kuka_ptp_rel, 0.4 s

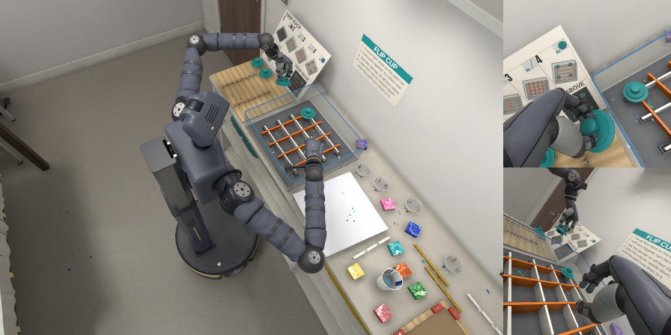R joints 65 71 -65 130 76 -24 9, 478 -116 156, 35 46 -82, 49 66 58, 18, tips 15 30 125, 24 63 125, 7 63 126, -10 40 66, -21 39 59. L joints 121 55 -113 91 100 -62 36, 595 272 189, -14 -20 -97, -99 5 13, 20, tips 15 -30 124, 23 -65 126, 6 -64 125, -10 -43 56, -22 -42 51. Torso joints 630. Base. Camera -105 -642 1274, 24 43 -87, 87 -50 0

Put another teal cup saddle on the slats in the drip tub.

R: PTP_REL {A1 0.03, A2 -0.05, A3 0.03, A4 0.05, A5 -0.16, A6 -0.09, A7 0.18}
L: PTP_REL {A1 -1.36, A2 -6.86, A3 2.77, A4 1.11, A5 8.55, A6 0.64, A7 9.58}
L: GRIP(5.2)
